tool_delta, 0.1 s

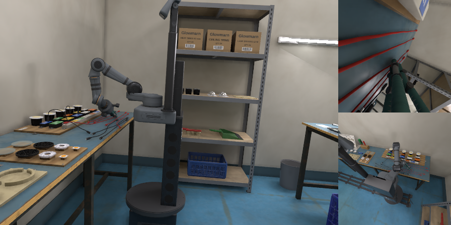R -414 346 1865, 22 50 84, -77 -44 46, 10. Base. Camera 1124, 1 16 99, 100 -6 0

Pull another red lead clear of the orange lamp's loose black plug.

R498502502500500500490 B500500500
